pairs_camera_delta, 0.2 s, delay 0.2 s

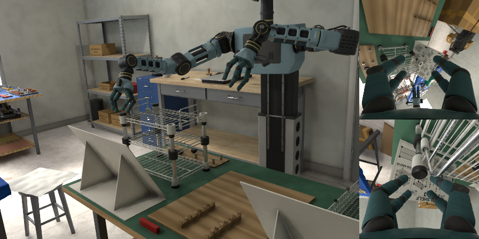R -262 -47 1487, -11 97 -22, 93 3 -36, 41, tips 19 -28 131, 19 29 131, -19 24 130, -19 -24 130. L 198 -140 1257, -49 87 -4, -44 -29 -85, 54, tips 18 35 131, 19 -35 131, -19 -35 131, -19 35 131. Base. Camera 627, -7 -96 -26

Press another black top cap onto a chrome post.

R: position x=+55 y=-65 z=+29 rotation rx=-2.7 ry=-5.1 rz=-1.2 grip=-2 thumb thumb_x=+0 thumb_y=+0 thumb_z=+0 index index_x=+0 index_y=-1 index_z=+0 middle middle_x=+0 middle_y=+3 middle_z=+1 ring ring_x=+0 ring_y=-3 ring_z=+1 | L: position x=+0 y=+0 z=+0 grip=-1 index index_x=+0 index_y=+0 index_z=+0 middle middle_x=+0 middle_y=+0 middle_z=+0 ring ring_x=+0 ring_y=+0 ring_z=+0 | base forward=+0 left=+0 turn_left=+0.0
